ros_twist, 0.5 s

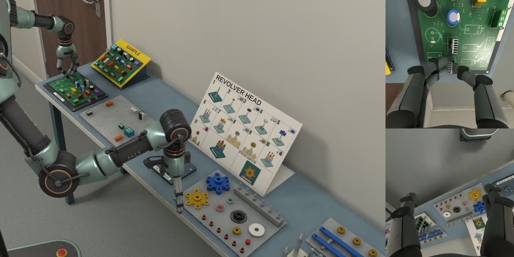R 509 -358 244, 0 0 -100, 0 100 0, 126, tips 0 -75 146, 12 74 147, -12 74 147. L 300 641 37, -3 -2 -100, -91 -40 4, 5, tips 0 12 145, 12 -11 146, -12 -10 147. Base. Camera 229 -1244 1245, 27 72 -64, 95 -30 6

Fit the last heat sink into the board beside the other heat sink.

right_twist: {linear: {x: 0.000, y: 0.000, z: 0.000}, angular: {x: 0.00, y: 0.00, z: 0.00}}
right_gripper: {position: 0.126}
right_thumb: {thumb_x: 0.000, thumb_y: 0.000, thumb_z: 0.000}
right_index: {index_x: 0.000, index_y: 0.000, index_z: 0.000}
right_middle: {middle_x: 0.000, middle_y: 0.000, middle_z: 0.000}
left_twist: {linear: {x: -0.003, y: -0.003, z: -0.004}, angular: {x: 0.00, y: 0.00, z: 0.00}}
left_gripper: {position: 0.000}
left_thumb: {thumb_x: 0.000, thumb_y: 0.000, thumb_z: 0.000}
left_index: {index_x: 0.000, index_y: 0.000, index_z: 0.000}
left_middle: {middle_x: 0.000, middle_y: 0.000, middle_z: 0.000}
cmd_vel: {linear: {x: 0.000, y: 0.000}, angular: {z: 0.000}}
